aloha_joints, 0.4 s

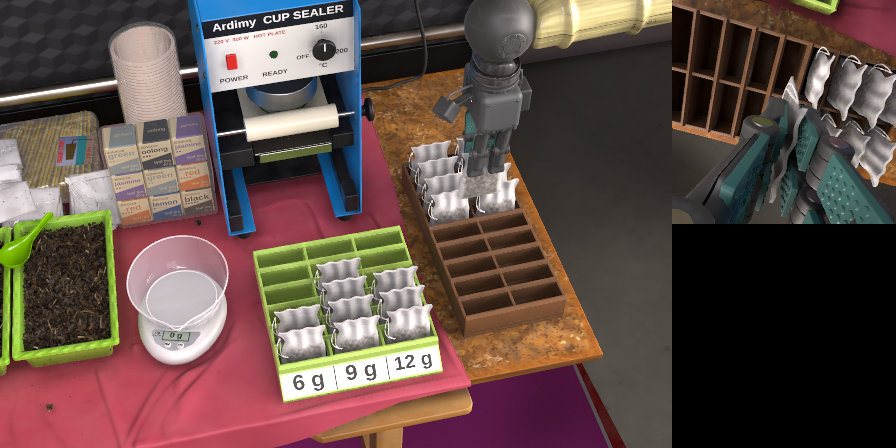R joints 136 68 53 117 106 89 2, 606 -403 184, 1 0 -100, 66 -75 1, 8. Torso joints 423. Base. Camera 235 640 1274, 34 -58 -74, -88 -48 -2
[2.373, 1.186, 0.916, 2.045, 1.850, 1.551, 0.037, 0.07, 0.423, 0.000, 0.000, 0.000]

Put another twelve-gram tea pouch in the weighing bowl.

[2.286, 0.965, 0.938, 1.907, 1.916, 1.448, 0.141, 0.06, 0.423, 0.000, 0.000, 0.000]
